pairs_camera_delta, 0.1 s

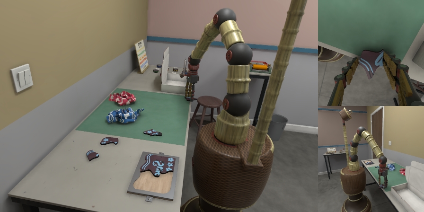R 227 -67 1609, -5 90 44, -24 -43 87, 64. Base. Camera 653, 5 -90 -43

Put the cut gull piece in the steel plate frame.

position x=-1 y=-16 z=-16 rotation rx=+0.0 ry=-1.8 rz=-0.9 grip=-2
